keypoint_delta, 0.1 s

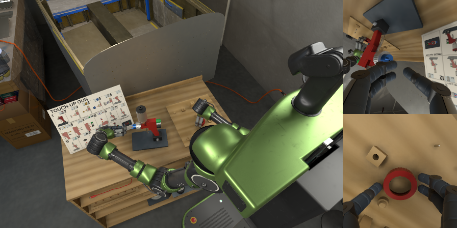R 181 1156 838, 0 100 1, -40 1 -91, 65, tips 0 -41 145, 12 40 146, -12 40 147. L -282 991 669, 54 54 65, -84 25 49, 11, tips 0 15 146, 12 -13 146, -12 -13 147. Base. Camera 2066, -1 79 61, 100 1 0

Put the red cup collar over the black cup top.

R501503500501499503497499495t500500500i500500500m500501500 L500500500496501502504499498t500500500i500499500m500500500 B500500500
